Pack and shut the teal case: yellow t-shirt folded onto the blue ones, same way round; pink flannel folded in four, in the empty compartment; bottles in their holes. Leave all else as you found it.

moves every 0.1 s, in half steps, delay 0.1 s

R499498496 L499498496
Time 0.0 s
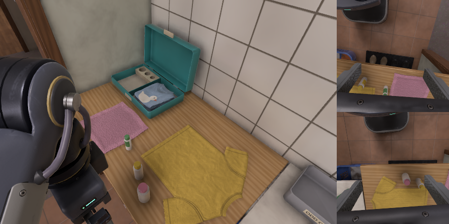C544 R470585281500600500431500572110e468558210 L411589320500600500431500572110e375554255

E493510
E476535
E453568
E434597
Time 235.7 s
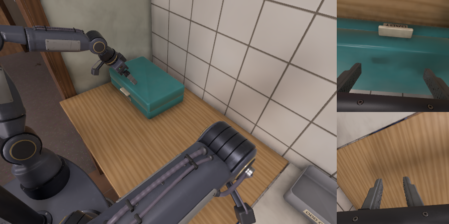C544 R533616305515597521410522462057e464562242 L454627440538587531436500577110e370560380

R499500498500500500540 L469446455497506505500
R499500498500500500540 L467452447497506505500
R499500498500500500531 L463458439497506505500
R497498500 L463464436495506504500
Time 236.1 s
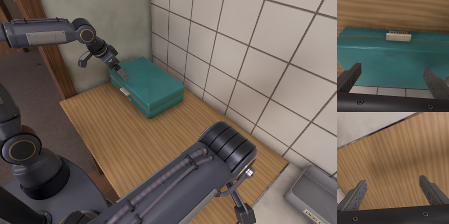C544 R533617305515597521410522461107e464562242 L448618430536589527439500579110e361558372

L469476442495504504500
L474484451
L484492472497502503500
hold
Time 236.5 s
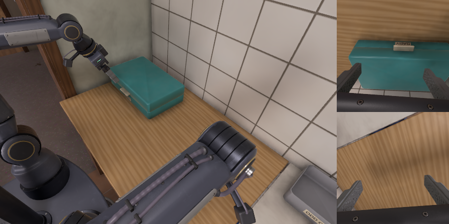C544 R532616305515597521410522462110e464562242 L443614420534591525441500581110e355558366

hold
hold
hold
hold
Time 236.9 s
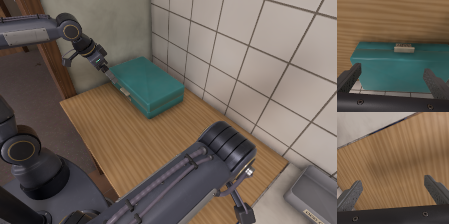C544 R532616305515597521410522462110e464562242 L443614420534591524441501581110e356558366

hold
L499498498
hold
hold
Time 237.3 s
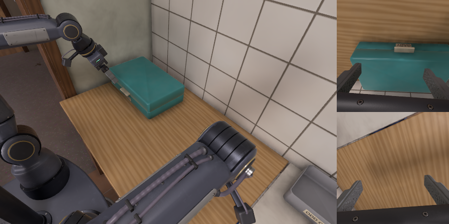C544 R532616305515597521410522462110e464562242 L443614420534591524441501581110e356558366

hold
hold
hold
hold
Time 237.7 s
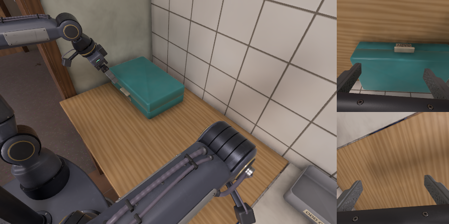C544 R532616305515597521410522462110e464562242 L443614420534591524441501581110e356558366

done
